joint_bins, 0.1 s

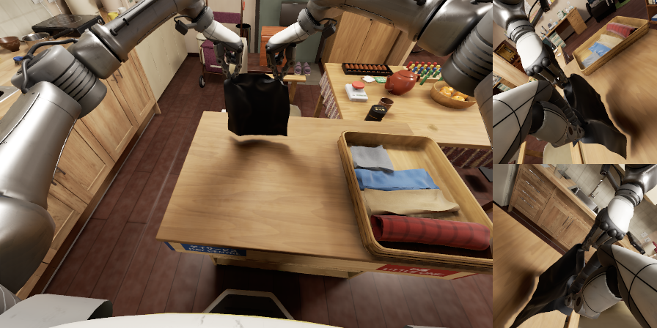R joints 94 40 -74 68 120 -63 -45, 759 -51 254, 8 0 -100, 7 100 0, 0, tips 17 39 134, 19 51 134, 7 49 68, -11 47 60. L joints 80 40 -49 71 101 -78 -41, 760 99 254, 8 0 -100, -7 100 0, 0, tips 18 -45 135, 18 -61 135, 7 -49 68, -11 -47 61. Torso joints 679. Base. Camera 134 5 572, 63 4 -78, 7 -100 0

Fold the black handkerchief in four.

129 128 129 128 128 127 128 0 128 128 128 128 128 128 128 128 128 128 128 128 129 128 129 127 128 127 127 0 128 128 128 128 128 128 128 128 128 128 128 128 128 128 128 128
